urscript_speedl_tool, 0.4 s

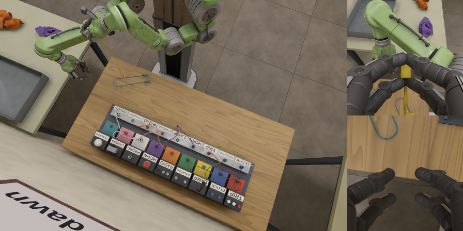R -522 1065 522, 34 94 -8, -23 0 -97, 24, tips 18 -20 147, 18 20 147, -18 20 147, -18 -20 147. L -362 728 553, -75 62 25, 31 0 95, 0, tips 18 5 145, 18 -4 145, -18 -7 147, -18 10 147. Base. Camera 1237, 0 97 25, 100 0 0

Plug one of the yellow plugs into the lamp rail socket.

speedl(in_tool([0.006, -0.001, -0.018, 0.00, 0.00, 0.00]), a=5) # right
rq_move(207) # right
set_thumb([0.000, 0.000, 0.000]) # right
set_index([0.000, 0.000, 0.000]) # right
set_middle([0.000, 0.000, 0.000]) # right
set_ring([0.000, 0.000, 0.000]) # right
speedl(in_tool([0.016, 0.001, -0.011, 0.00, 0.00, 0.00]), a=5) # left
rq_move(255) # left
set_thumb([0.000, 0.000, 0.000]) # left
set_index([0.000, 0.000, 0.000]) # left
set_middle([0.000, 0.000, 0.000]) # left
set_ring([0.000, 0.000, 0.000]) # left
set_base([0.000, 0.000, 0.000])
